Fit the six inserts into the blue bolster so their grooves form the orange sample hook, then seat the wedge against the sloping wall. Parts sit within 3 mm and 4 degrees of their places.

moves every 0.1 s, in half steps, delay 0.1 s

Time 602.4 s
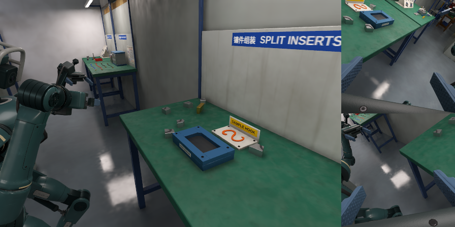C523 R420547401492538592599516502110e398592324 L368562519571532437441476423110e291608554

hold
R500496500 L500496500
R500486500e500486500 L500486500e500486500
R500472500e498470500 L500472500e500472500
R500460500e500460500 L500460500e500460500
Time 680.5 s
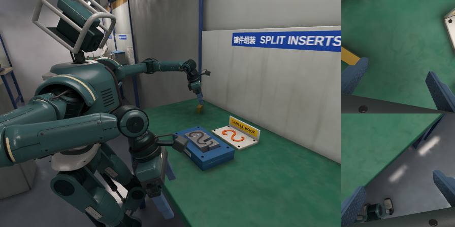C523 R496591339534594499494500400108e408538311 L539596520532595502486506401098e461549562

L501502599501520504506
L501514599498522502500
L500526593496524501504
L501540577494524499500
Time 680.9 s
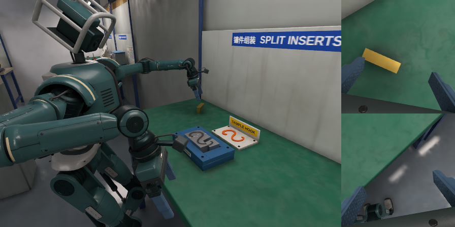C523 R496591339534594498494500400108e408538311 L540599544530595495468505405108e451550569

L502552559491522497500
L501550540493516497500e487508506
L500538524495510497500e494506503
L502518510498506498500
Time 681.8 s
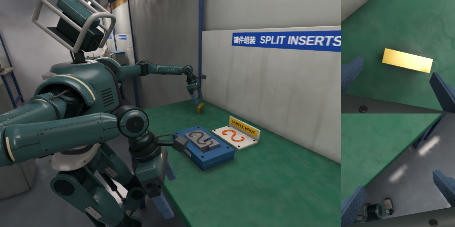C523 R496591339534594498494500400108e408538311 L540610554530594485456500410108e448553571

L503514471500504500500
L508526474
L510534488500500500496
L511534494
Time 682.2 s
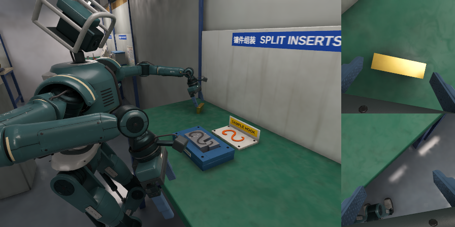C523 R496591339534594498494500400108e408538311 L542615549530594485454500411104e451555569

L510528496
L506514497
L500504500
hold
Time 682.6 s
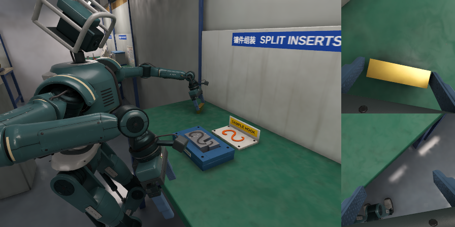C523 R496591339534594498494500400108e408538311 L543619549530594485454500411104e452557568

L500500500500500500460
L500500500500500500460
L500500500500500500460
L500500500500500500460
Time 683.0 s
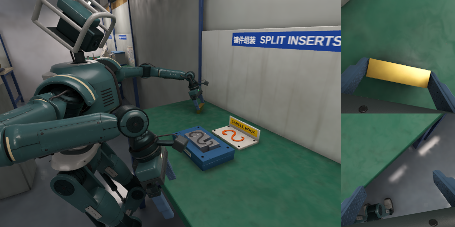C523 R496591339534594498494500400108e408538311 L543619548530594484454500411090e452557568

L500500500500500500490
L500500500500500500490
L500500500500500500490
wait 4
L500468498500502500500
L501432494500504500500
L503400483502506498500
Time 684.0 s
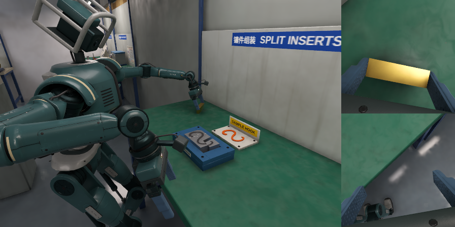C523 R496591339534594498494500400108e408538311 L543618548529594485454500411089e452556568

L499394470504510497500
L498418443506512497500
L497450415508512497500
L498476399511510496500
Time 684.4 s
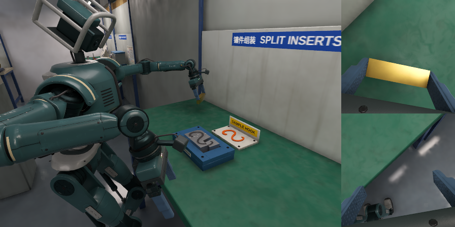C523 R496591339534594498494500400108e408538311 L543599542529595485448503415089e453550568

L498488397513508496500e531490478
L496494395511510496500e540490471
L496494397511510494500e543490466
L496494395509510494500
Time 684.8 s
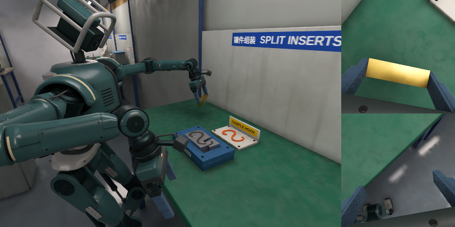C523 R496591339534594498494500400108e408538311 L542596516531595493441513420089e462548561

L495492393507510495500
L496494395506510497500
L495496393504512497500
L496496395501514496500
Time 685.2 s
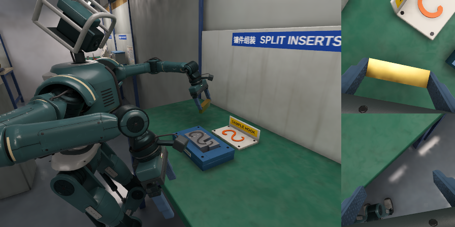C523 R496591339534594498494500400108e408538311 L541596496534594496436519425089e470548553

L495496393498514498500
L495494393494514501500
L495494391492516501500
L493494394490516504500
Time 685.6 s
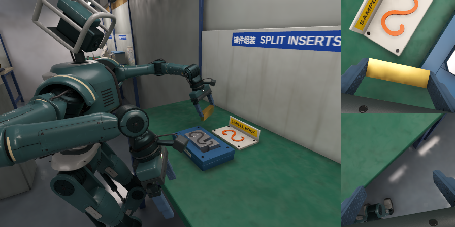C523 R496591339534594498494500400108e408538311 L540596469533594490428518433089e481549537

L493494392491518506500e530498428
L493494392491518506500e527498424
L493496392491516506500e523502421
L491496394491516506500e518506420
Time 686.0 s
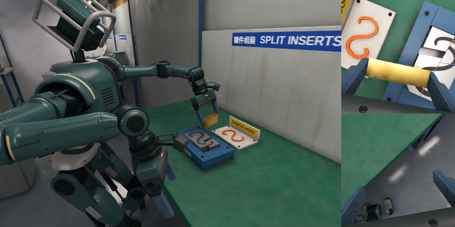C523 R496591339534594498494500400108e408538311 L539596448527594480420511441089e486549524

L492494396491518506500e515502414
L493504402495516505500e509504413
L495510412495514505500e504508418
L494514434497510505500e499508437
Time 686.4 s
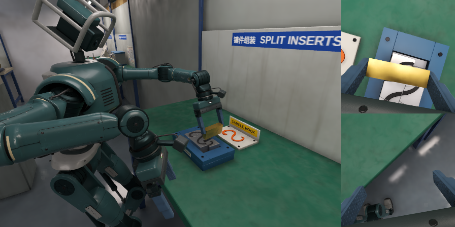C523 R496591339534594498494500400108e408537311 L537597424519594472413503451089e489550506

L497512458498506502500
L499506482
L499500496500502498500
hold
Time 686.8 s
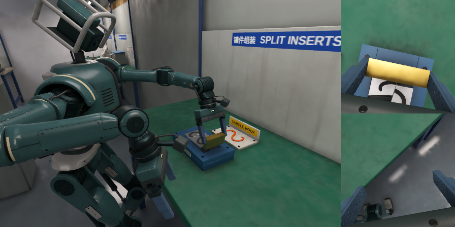C523 R496591339534594498494500400108e408538311 L536600413515594470410500456089e489552495

hold
L502504502
L505514503502500498500
L503518504503500493500
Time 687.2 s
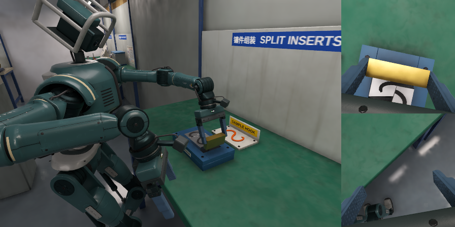C523 R496591339534594498494500400108e408538311 L537602414515594470410501457089e489553495

L495516505503500493500
L489508516
L486500525
L488496524
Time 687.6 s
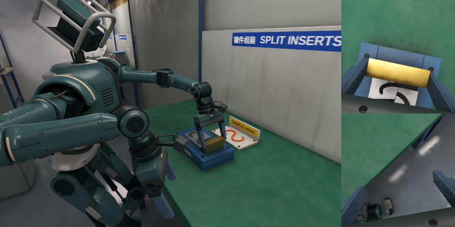C523 R496591339534594499494500400108e408538311 L536606415518594472410505457089e489554497

L491496520
hold
hold
L498500500
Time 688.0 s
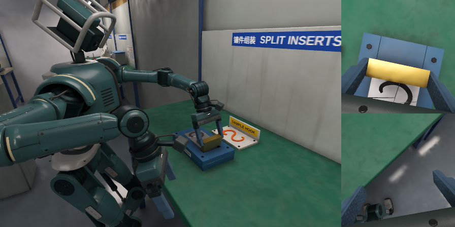C523 R496591339534594498494500400108e408538311 L534606419519594471410504457089e489555502

L499504496
L497502494
L495498495
L496498499498500500500
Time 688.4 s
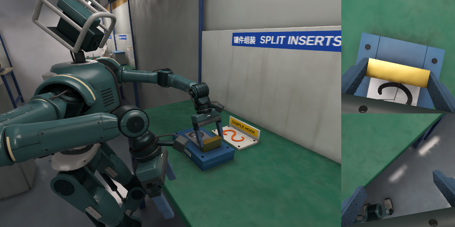C523 R496591339534594498494500400108e408538311 L534607418518594472410504457089e489555501

L498500500496500503500
L500502500495500507500
L502506500495500509500
L502508500
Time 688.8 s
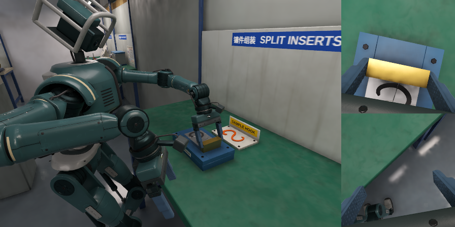C523 R496591339534594498494500400108e408538311 L534608418516594470410501457089e489556501

L500508498
L500510498
L500510498
L502510498
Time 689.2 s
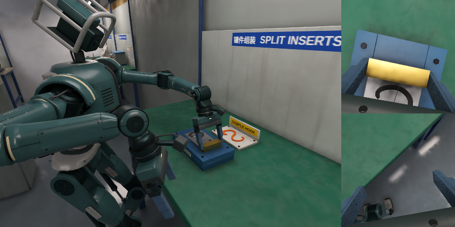C523 R496591339534594498494500400108e408538311 L534611418514594470410499456089e488558501

L499512496
hold
hold
L500504500
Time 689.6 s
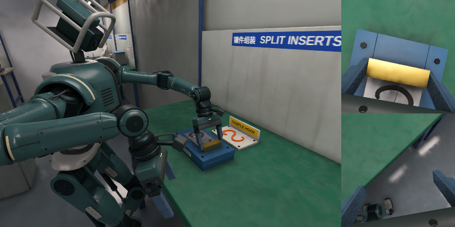C523 R496591340534594498494500400108e408538311 L534611419514594469410499456089e488558501

L500502502500500500514
L500500502500500500510
hold
hold
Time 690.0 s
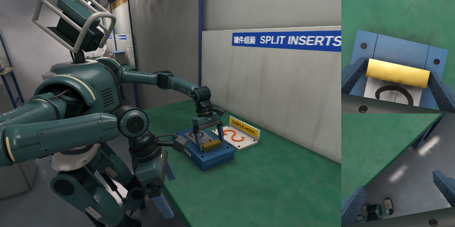C523 R496591339534594498494500400108e408538311 L534611419514594469410499456099e489558501

L498498502
L498470500
L496436501500500500505
L489412506
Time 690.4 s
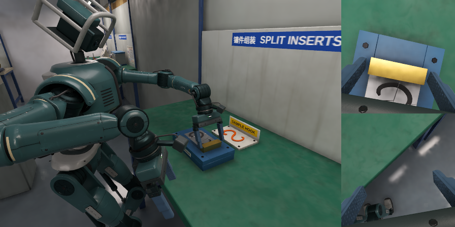C523 R496591339534594498494500400108e408538311 L534606419514594469410499456099e489557502

L480406512500500502505
L478410514
L478420514
L483436509
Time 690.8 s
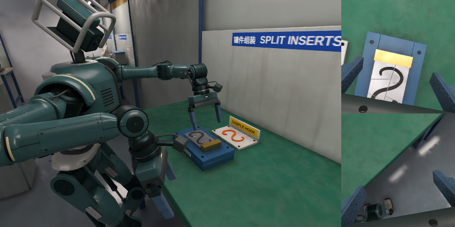C523 R496591339534594498494500400108e408538311 L530586422514594469410499456108e489547505

L489456506
L494478503
hold
hold
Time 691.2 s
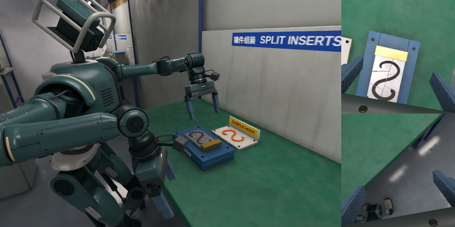C523 R496591339534594498494500400108e408538311 L528578423514594469410499456108e489542507

hold
hold
hold
hold
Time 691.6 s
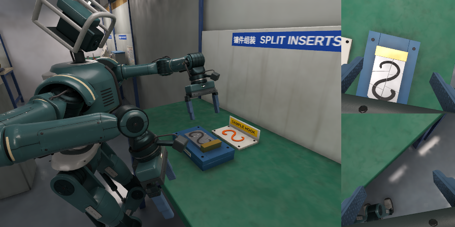C523 R496591339534594498494500400108e408538311 L528578423514594469410499456108e489542507

hold
hold
hold
hold
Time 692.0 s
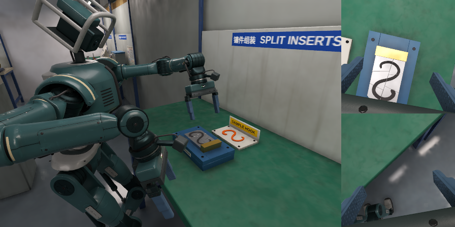C523 R496591339534594498494500400108e408538311 L528578423514594469410499456108e489542507

done
